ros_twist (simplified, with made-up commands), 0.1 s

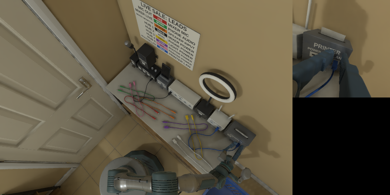R 533 -571 924, 94 -30 -18, -29 -96 7, 21. Base. Camera 255 -255 2046, 27 28 -92, 45 -88 -14

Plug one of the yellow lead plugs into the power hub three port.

twist: {linear: {x: -0.096, y: 0.023, z: 0.063}, angular: {x: -0.10, y: -0.09, z: -0.05}}
gripper: {position: 0.040}
cmd_vel: {linear: {x: 0.000, y: 0.000}, angular: {z: 0.00}}
